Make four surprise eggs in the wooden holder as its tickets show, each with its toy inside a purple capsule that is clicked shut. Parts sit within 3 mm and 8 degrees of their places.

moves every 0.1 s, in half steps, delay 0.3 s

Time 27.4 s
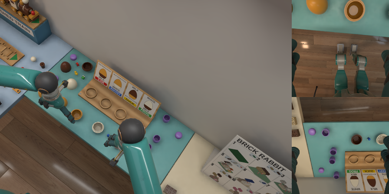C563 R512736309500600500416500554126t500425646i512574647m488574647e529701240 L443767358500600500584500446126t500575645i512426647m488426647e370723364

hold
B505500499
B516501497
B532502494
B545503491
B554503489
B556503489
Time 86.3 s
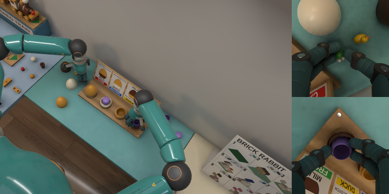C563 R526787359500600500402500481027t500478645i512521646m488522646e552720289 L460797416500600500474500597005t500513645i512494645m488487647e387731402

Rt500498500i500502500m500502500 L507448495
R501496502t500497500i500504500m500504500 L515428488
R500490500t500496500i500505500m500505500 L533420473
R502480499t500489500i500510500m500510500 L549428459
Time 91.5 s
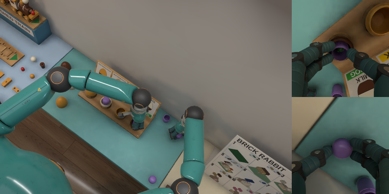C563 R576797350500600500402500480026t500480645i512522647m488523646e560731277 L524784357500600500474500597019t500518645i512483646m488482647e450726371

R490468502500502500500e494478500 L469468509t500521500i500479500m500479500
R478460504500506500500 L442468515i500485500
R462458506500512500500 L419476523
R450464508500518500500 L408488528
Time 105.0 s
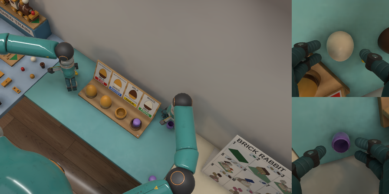C563 R565790360505600504438500579043t500470646i512529647m488529646e555723284 L449794406500600500474500597058t500538646i512463646m488463646e375728400

Rt500505500i500495500m500495500 Lt500495500i500505500m500505500
Rt500505500i500495500m500495500 Lt500495500i500505500m500505500
Rt500505500i500495500m500495500 Lt500499500i500501500m500505500
Rt500501500i500499500m500499500 Lt500497500i500502500m500501500
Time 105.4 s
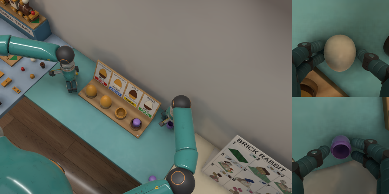C563 R565793360505600504438500579031t500476646i512523647m488523646e555724284 L449797406500600500474500597047t500532646i512469647m488469647e375729400

Rt500505498i500497499m500497499 Lt500493498i500504499m500503499
R500502500t500508497i500495498m500495498 Lt500490498i500507499m500505499
Rt500509497i500493498m500494498 Lm500506499
Rm500494498 Lt500491498i500508499m500508499
R500498500t500509497i500493498m500493498 L500492500t500491498
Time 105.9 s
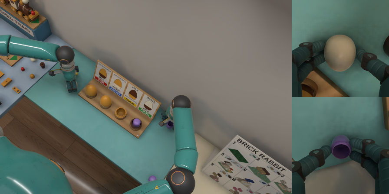C563 R565793360505600504438500579027t500478645i512522647m488522647e555724284 L449797406500600500474500597044t500531645i512469647m488470647e375729400

R500494500 L499480498
R500486500 L506468483
R499476498 L516458456
R500470496500498500500 L527452435
R498470490500494500500e498482488 L540456423
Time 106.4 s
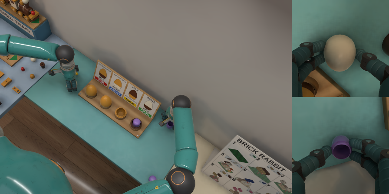C563 R565792360505600504438500579026t500478645i512521647m488521646e555724284 L449795406500600500474500597044t500530645i512470647m488470647e375728400

R496472484500490500500e499480485 L551464419
R497474480500484500500 L558468419
R497478475500478500500 L563472423e576476493
R496480472500476500500 L572476429e581476489
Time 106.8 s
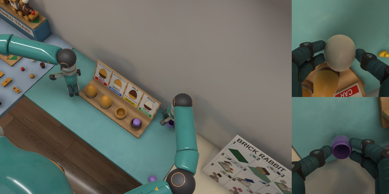C563 R564786359505600504436500577026t500478645i512521647m488521646e555721282 L455785391500600501474500597044t500530645i512470647m488470647e383722399

R493482470500474500500 L578478435e588480485
R493484470500474500500 L583480442e590484479
R495484470498474501500 L588484449e595490474
R495486470498472501500 L592488455e595492467
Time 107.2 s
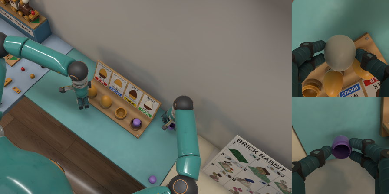C563 R564781354504600505426500567026t500478645i512521647m488521646e556719277 L467780377500600501474499597044t500530645i512470647m488470647e396718397

R495488468501472502500 L596490465
R495490468501474502500 L597494473
R495492468500474500500 L599498479
R495494468500474500500 L601502486
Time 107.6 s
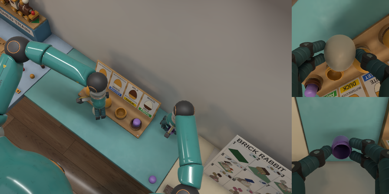C563 R562778347503600505413500549026t500478645i512521647m488521646e558718268 L488776364500600500474500597044t500530645i512470647m488470647e421716389

R495498468500476500500 L601506490
R495504468498480501500 L598510494
R495508474498484501500 L579512494
R496510484500488500500 L554512495
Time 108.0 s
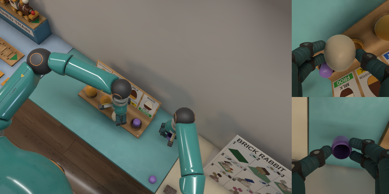C563 R561776341502600506406500533026t500478645i512521647m488521646e558719262 L507775360499600500474500597043t500530645i512470647m488470647e436718381

R497506492 L529510498
L513504500
R500500500
hold
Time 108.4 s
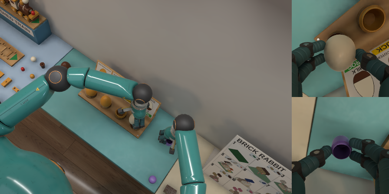C563 R560778335502600506402500521026t500478645i512521647m488521646e559720256 L525778358499600500475500597043t500530645i512470647m488470647e451724368

hold
L500524500
L500546500
L500550500
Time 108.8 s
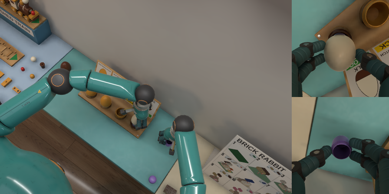C563 R560778335501600506402500521026t500478645i512521647m488521646e559720256 L526778358500600500475500597043t500530645i512470647m488470647e452724368

L500536500
R500500500 L499524498
L500514500
L500508500
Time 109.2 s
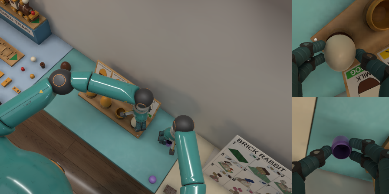C563 R560778335501600506402500521026t500478645i512521647m488521646e559720256 L526787358500600500474500597043t500530645i512470647m488470647e452728370

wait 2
Lt500495499i500504499m500504499
L500506500t500499500i500500501m500500501
L501504502t500501500i500498500m500498500
L501500502t500503500i500497500m500497500
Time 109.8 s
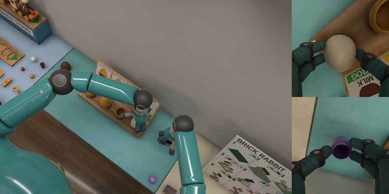C563 R560778335501600506402500521026t500478645i512521647m488521646e559720256 L526788358500600500474500597044t500531645i512470647m488470647e452729370

R493498505 L500488500t500504500i500496500m500496500
R484496508500498500500 L498470501t500507500i500493500m500493500
R466492512 L485444506500502500500i500495500
R452486515500498500500e492482518 L469430514500506500500
R442480517500498500500 L443434525500510500500m500499500
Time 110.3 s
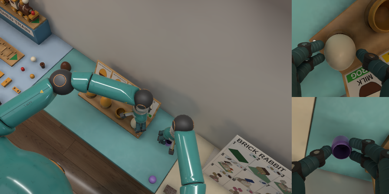C563 R559778336501600506402500520026t500478645i512521647m488521646e559720257 L526785358500600500474500597053t500535646i512465647m488466647e452727369

R438476517500498500500 L421450540500512500500
R438476517 L408468551500514500500
R439476518500496500500 L406480556498516501500
R439480520 L407490560499516503500
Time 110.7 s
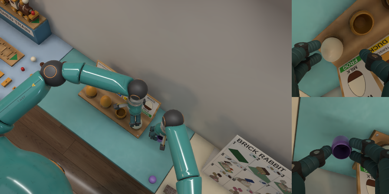C563 R549774339501600506402500519026t500478645i512521647m488521646e558717260 L517773362500600500480500598060t500539646i512462647m488462647e445721374

R439482525501496502500e483480536 L408496564499516503500e408494547
R441486530e481480541 L412504567501516502500
R442490534500496500500e479484548 L415508570500516500500
R444498540e479488553 L416512574500518500500
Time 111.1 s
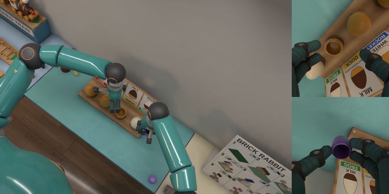C563 R534769344501600506401500516026t500478645i512521647m488521646e555713268 L494769376500600500493500600060t500539646i512462647m488462647e421717390

R450504544500498500500e478492555 L419514575501518502500
R453510547501496502500e477498558 L424520577499516503500
R459516549e475502558 L427526578498516501500
R462522552500498500500e474504557 L430530581500516500500
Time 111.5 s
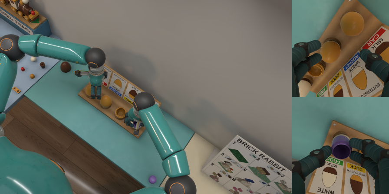C563 R523768351501600506401500514026t500478645i512521647m488521646e552710277 L478771390501600500504500600060t500539646i512462647m488462647e406718396

R464526554500498500500 L434534582503514501500
R467528550500496500500 L442542579501512502500
R472530545 L452550571500512500500
R478524532 L467544549500508500500
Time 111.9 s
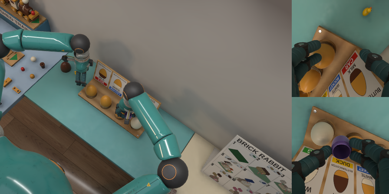C563 R513773363501600506401500512026t500478645i512521647m488521646e545711292 L461778410500600500517500599060t500539646i512462647m488462647e388724400

R485516518 L482532526500506500500
R494506507 L495516510
L499506503
R500500500
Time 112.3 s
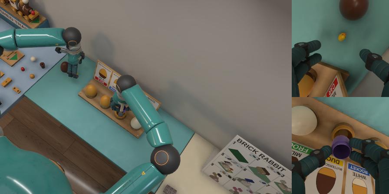C563 R508778370500600505401500511026t500478645i512521647m488521646e541713299 L454786420500600499523501597060t500539646i512462647m488462647e382729401

hold
R500504500t500508498 Lt500496500i500504500m500504500
R499520498t500507498m500494498 L500502500t500495500i500505500m500505500
R499536498t500506498i500494498e503510503 L500506500t500495500i500505500m500505500
R499538498m500495499e501508504 L500510500t500495500i500505500m500506500
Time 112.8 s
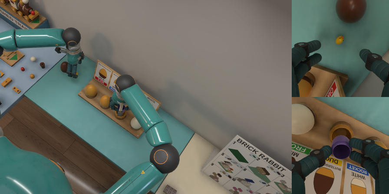C563 R508778371500600506401500511026t500478645i512521647m488521646e541714301 L454787421500600500524500597060t500539646i512462647m488462647e382730401

R499530498 L500512500t500495500i500506500m500506500
R499520498i500495499m500496499 L500514500t500495500i500506500m500506500
R500512500t500506499 L500514500t500495500i500506500m500506500
R501506502 L500514500t500495500i500506500m500506500
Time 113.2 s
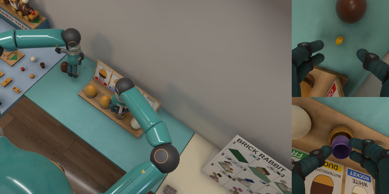C563 R508785371500600506401500511027t500478645i512521646m488521646e542716301 L454789421500600500524500597048t500533646i512468647m488468647e382730401

L499514498t500495500i500506500m500506500
R500500500 L499514498t500495500i500506500m500506500
Rt500506498 L500512500t500495500i500506500m500506500
L501512502t500495500i500506500m500506500
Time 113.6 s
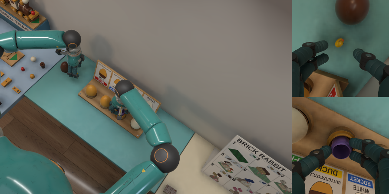C563 R508787371500600506401500511027t500478646i512521646m488521646e542717302 L454792421500600500524500597037t500528646i512474647m488474647e382731402

Ri500496499 L500510500t500495500i500506500m500506500
L500508500t500495500i500506500m500506500
L500508500t500495500i500506500m500506500
L500506500t500495500i500506500m500506500
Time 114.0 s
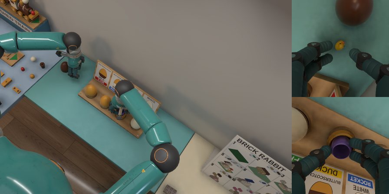C563 R508787371500600506401500511027t500478646i512521646m488521646e542717302 L454794421500600500524500597024t500522646i512481647m488481647e382732402

L500504500t500495500i500506499m500506499
L500502500t500495500i500506499m500507499
Lt500497500i500503500m500506500
Lt500497499i500503499m500502499
